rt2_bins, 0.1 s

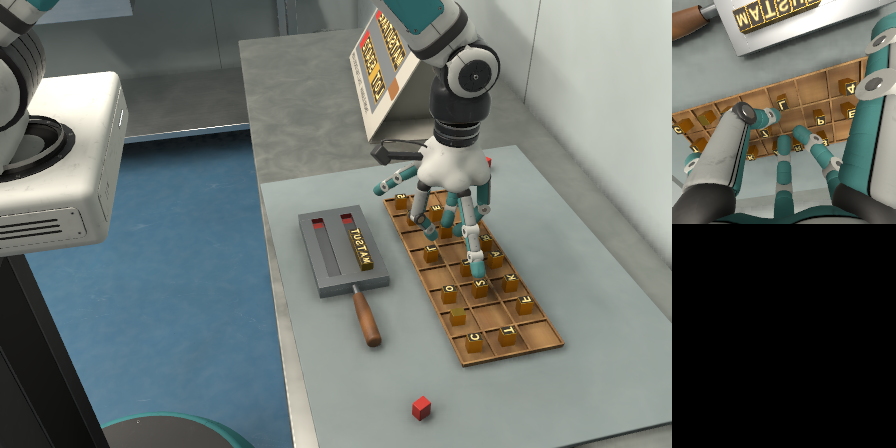R 607 -19 74, -4 -2 -100, 93 37 -4, 25, tips 0 -21 147, 113 -37 129, 12 16 147, -12 17 147, -112 -37 130. Base. Camera 345 -717 656, 11 78 -61, 98 -17 -4

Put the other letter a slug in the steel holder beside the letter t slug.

0 144 120 127 128 129 129 216 128 128 128 128 128 128 128 128 128 128 128 128 128 128 128 128 128 128
